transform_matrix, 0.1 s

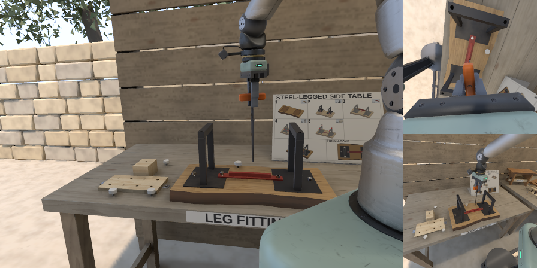R 516 -116 273, 0 0 -100, 92 -38 0, 19. Camera -85 379 355, 86 -45 -22, -47 -88 -4
matrix: 0.383 0.924 -0.003 0.516 0.924 -0.383 -0.003 -0.116 -0.004 -0.001 -1.000 0.273; gripper: 0.019

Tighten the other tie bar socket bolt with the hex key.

matrix: -0.035 0.999 -0.001 0.519 0.999 0.035 -0.004 -0.113 -0.004 -0.001 -1.000 0.272; gripper: 0.011
